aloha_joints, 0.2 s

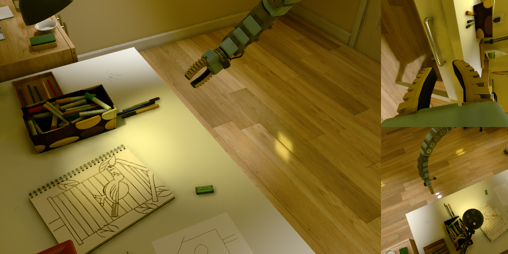R joints 19 23 -14 -10 72 -19 -49, 633 300 90, -1 88 -47, 1 47 88, 36. Torso joints 354. Camera -459 907 947, 66 -36 -66, -49 -87 -1
[0.338, 0.405, -0.239, -0.169, 1.256, -0.326, -0.861, 0.39, 0.354]

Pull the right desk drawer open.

[0.480, 0.403, -0.318, -0.192, 1.330, -0.314, -0.972, 0.38, 0.354]
